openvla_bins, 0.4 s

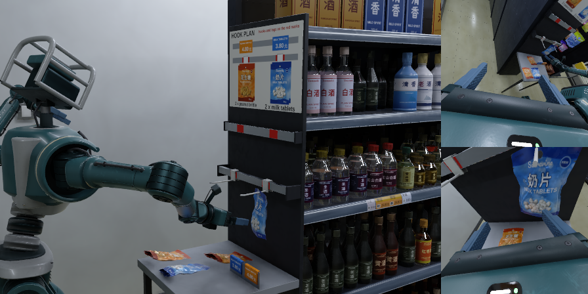R 36 233 1553, 63 20 75, 73 17 -66, 110. L -634 -115 1915, 87 48 9, 18 -15 -97, 110. Base. Camera 649, 0 -99 -15

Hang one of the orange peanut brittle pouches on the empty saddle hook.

119 144 147 106 134 153 255 128 128 128 128 128 128 255 128 128 128
